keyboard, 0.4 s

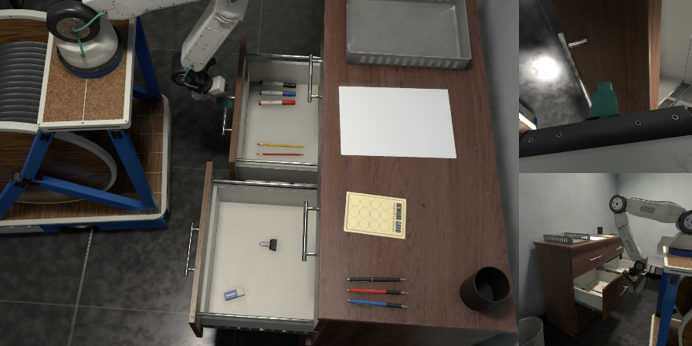R -93 1611 998, 56 82 -5, 82 -57 -7, 0. Camera 2155, 1 91 42, 100 -1 0

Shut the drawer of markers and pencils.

> d3 f1 w3 q1 l1
